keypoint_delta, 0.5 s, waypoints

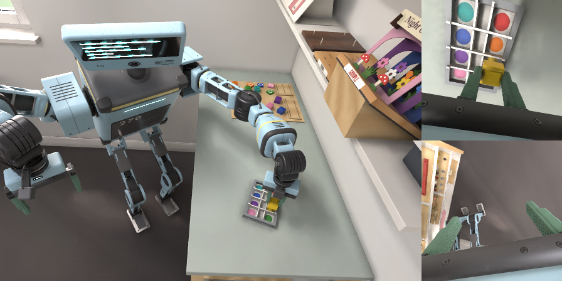R -368 585 374, 0 100 0, -83 0 -56, 110. L 268 789 517, 0 100 0, 93 0 -35, 33. Base. Camera 856, 4 70 72, 100 -5 0

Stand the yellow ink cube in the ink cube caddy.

R501500501 L500530500470500512530500488 B500500500
